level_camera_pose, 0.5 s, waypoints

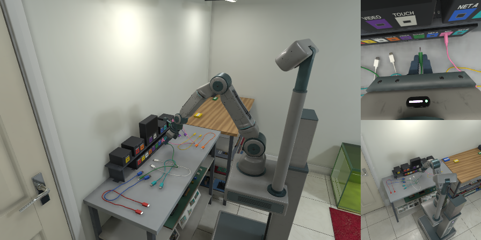R -98 760 1289, -45 87 20, 43 1 90, 10. Base. Camera 848, 0 42 91, 100 0 0
R475690572455587520543501590010 B500500500

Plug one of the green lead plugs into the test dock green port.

R469700575455587520543501591000
